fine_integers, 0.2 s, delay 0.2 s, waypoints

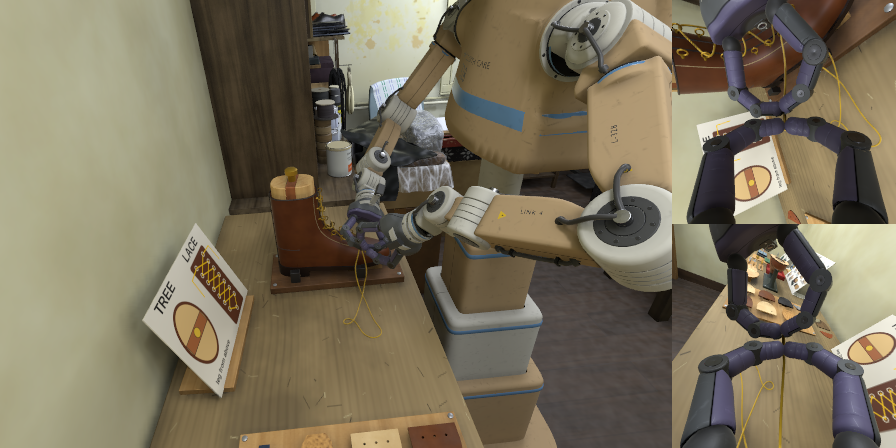R 358 151 166, 19 96 -20, 92 -10 38, 0, tips 0 -8 131, 0 7 132. L 357 159 170, 54 -54 -65, -60 29 -74, 0, tips 0 9 130, 0 -7 131. Base. Camera 447 828 642, -4 -86 -51, -100 8 -5
35788,15124,16619,-13034,-15962,-14831,0,0,-759,13074,0,652,13168,35722,15875,16967,-12848,23290,-11753,0,0,886,13035,0,-692,13083,0,0,0

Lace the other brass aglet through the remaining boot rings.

35736,15100,16572,-13035,-15964,-14828,0,0,322,12284,0,-1050,11973,35731,15903,16954,-12848,23292,-11747,1155,0,1369,13034,0,-1443,13091,-3,-13,-10
